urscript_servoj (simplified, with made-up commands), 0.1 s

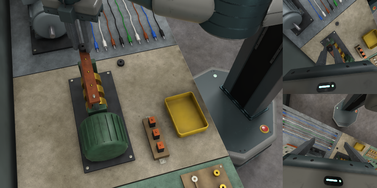R joints 126 64 -80 137 -47 105 -99, 323 -301 399, 0 0 -100, 0 100 0, 128. L joints 98 -7 -99 58 -78 85 -71, 669 -136 192, 0 0 -100, -70 71 0, 25. Torso joints 724. Camera 809 380 763, -29 -45 -85, -85 52 2
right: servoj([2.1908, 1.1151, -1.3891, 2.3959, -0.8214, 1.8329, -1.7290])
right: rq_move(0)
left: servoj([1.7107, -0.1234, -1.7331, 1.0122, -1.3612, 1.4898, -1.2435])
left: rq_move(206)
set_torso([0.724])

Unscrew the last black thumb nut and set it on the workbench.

right: servoj([2.1914, 1.1146, -1.3889, 2.3968, -0.8208, 1.8324, -1.7279])
left: servoj([1.7262, -0.1238, -1.7604, 1.0161, -1.3324, 1.4752, -0.6437])
left: rq_move(255)
